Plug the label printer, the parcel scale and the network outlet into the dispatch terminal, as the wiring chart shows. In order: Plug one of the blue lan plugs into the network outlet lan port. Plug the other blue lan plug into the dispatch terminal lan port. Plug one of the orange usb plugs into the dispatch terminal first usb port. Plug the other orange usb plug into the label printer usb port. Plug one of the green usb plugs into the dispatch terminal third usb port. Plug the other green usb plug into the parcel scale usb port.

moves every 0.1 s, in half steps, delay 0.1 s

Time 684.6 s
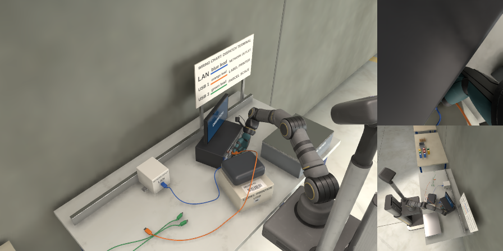C540 R544795549425523438532595496003t508532603i517546606m503549606e597725511

R484498506501498501500
R485498508
R485496508501498501500
hold
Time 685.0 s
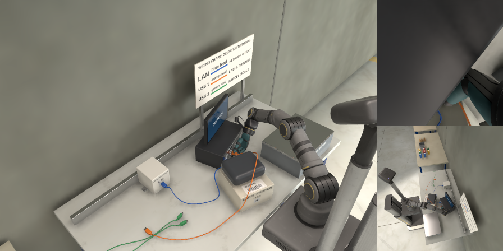C540 R543795549426523437533594496001t505535601i518546606m509550606e596726511

hold
Rt513532480
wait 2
R487492504503506503500
R487490501501510501500
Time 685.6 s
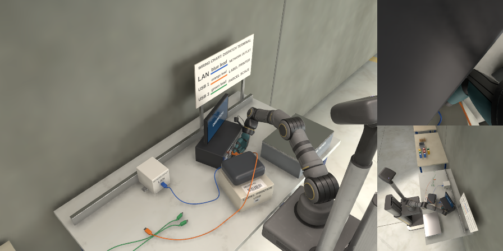C540 R543795549426523437533594496001t505535601i518546606m509550606e596726511

R486488499501516501500
R486488499501516501500
R486488502503508503500
R487490507503496503500
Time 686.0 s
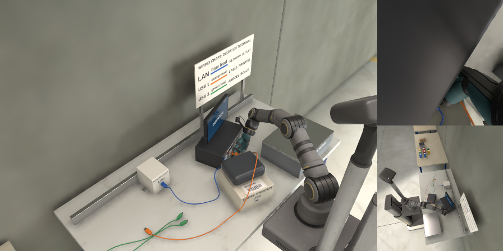C540 R543795549422524442533594494000t505536601i518548606m509551606e597723510

R490492512501486504500
R491492514501482504500
R490494509
R488494505503498503500
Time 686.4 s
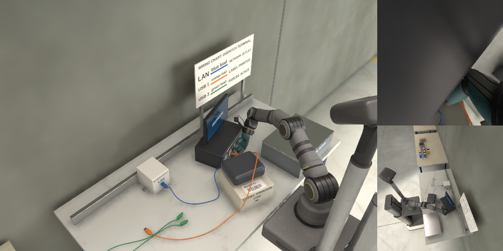C540 R543795549426523437533594496001t505536601i518548606m509552606e596725511

R489494502503510503500
R489492500503516503500
R489490502
R490490507503502503500
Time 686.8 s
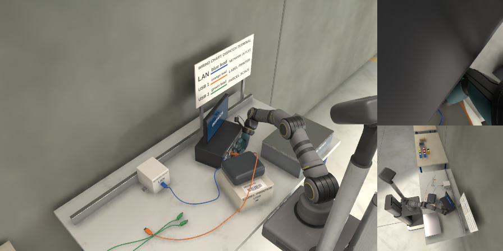C540 R543795549423524440533594495000t505537601i518548606m509552606e596724510

R490490507500494503500
R488492508501490504500
hold
R490492507503496503500
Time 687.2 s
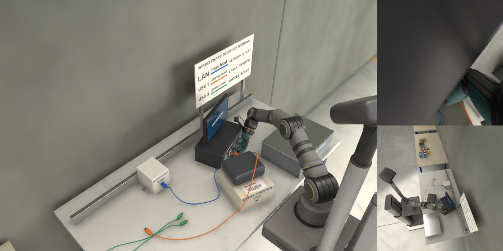C540 R543795549426523437533594496000t505537601i518548606m509552606e596725511

hold
hold
hold
R497496503505496512500t511526485i497474485m495484492
R504500499511494517500t510522489i498476488m495486494
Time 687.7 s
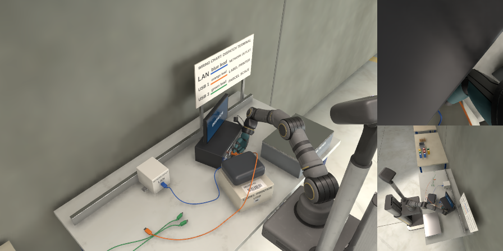C540 R543795549426524437533594496001t505537601i518548606m509552606e596726511

R506498497511494517500t510520491i498478490
R506494497507496513500t510519492i498480491m499487495
Rt509519492i499482492m500489495
Rt507519492i499483492m500491496
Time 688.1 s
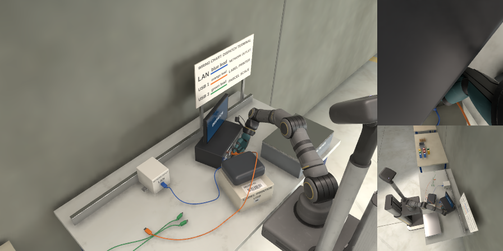C540 R543795549426521436526597501003t507533603i518547606m504550606e598724511

Rt505518492
Rm500492496
Rt504517493i500483493
hold
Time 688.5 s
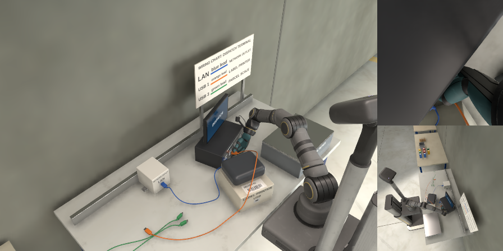C540 R543795549426520435525597501004t508532603i516548606m504550606e598724511

Rt503517493m500493497
Rt503518492i500484493
Rt502514495i500488496m500495498
R501496499501500501500t501505499i499496499m500498499
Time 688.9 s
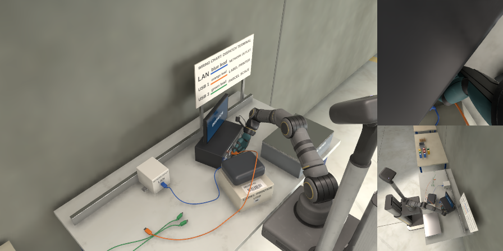C540 R544795549426520435525597501004t507533603i519548606m504550606e598724511

R501496499503500503500t500499500i498501500m500500499
R503498497507502507500t500498500i499501500m500501500
R506500497511502512500t500498500i500501500m500501500
R507502496513504518500t500497500i500501499m500502500
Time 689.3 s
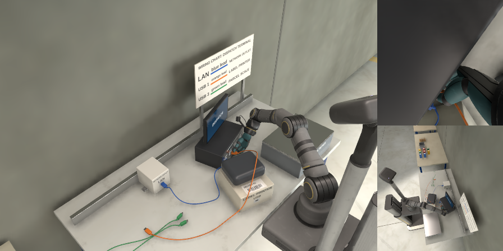C540 R544794548426519436523597503008t508531603i517551607m504552606e598723510

R507502496515504519500t501495500i500505499m500504499
R506502497511504515500t503496500i500505498m500502499
R503500500508502509500t504497501i500503499
Ri501500500
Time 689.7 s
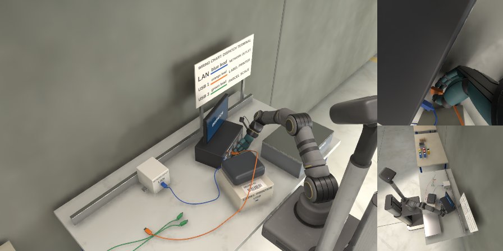C540 R545795548423517439514599510016t509526603i517555605m504555606e602719509

Rt502499501m500499500
Ri500498500
Rt501500500i500499500
Rt501503500i500497500m499497500
R500502500t501505500i500495500m499495500
Ri500494500m500494500
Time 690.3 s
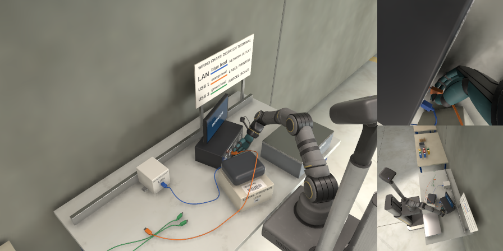C540 R545794548422517439513599511014t512526604i518553606m503552606e602719509

R500504500t500504500i500494500m500494500
Rt500501500i500499500m500494500
Rt500504499i500496499m500498499
Rt501512496i499492497m500497498
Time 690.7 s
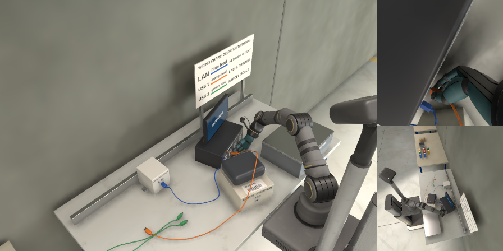C540 R545795548422517439513599511007t512528605i518549606m503547606e602719509

Rt502520492i499488495m501495496
Rt503521491i499487494m501494496
Ri500487494m501493496
hold
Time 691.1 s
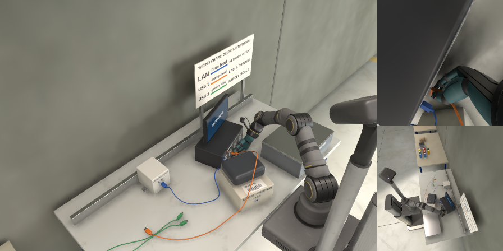C540 R544795548422517439513599511005t513530604i517548605m504548605e602719509

hold
R499498501497500497500t504529485i497480490m500489494
R494498503496500493500t506538476i496474485m500485492
R491496505493502487500
